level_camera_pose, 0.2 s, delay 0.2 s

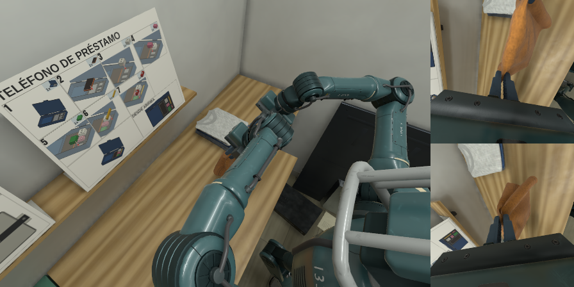R 130 523 484, -52 84 12, 70 51 -51, 7. L 49 522 374, -37 86 34, 70 50 -50, 6. Base. Camera 825, 0 79 62, 100 0 0
R532631371448584512570551449007 L512631343463586534570550450006 B500500500

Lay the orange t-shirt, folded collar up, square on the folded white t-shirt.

R532631371448584512570551449008 L512631343463586534570550450007
